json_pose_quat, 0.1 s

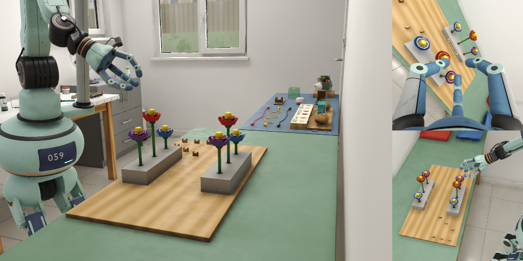R 444 64 288, 66 46 -59, 71 -63 31, 36, tips 0 -26 147, 22 13 146, -22 13 147. Base. Camera 1316 -598 406, -67 70 -25, 73 68 -3
{"arm": {"position": [0.444, 0.064, 0.288], "rotation": [0.048, -0.784, -0.427, -0.448], "gripper": 0.036, "thumb": [0.000, -0.026, 0.147], "index": [0.022, 0.013, 0.146], "middle": [-0.022, 0.013, 0.147]}, "base": [0.000, 0.000, 0.000]}

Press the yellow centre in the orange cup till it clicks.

{"arm": {"position": [0.469, 0.069, 0.256], "rotation": [0.094, -0.833, -0.342, -0.424], "index": [0.023, 0.013, 0.147]}}
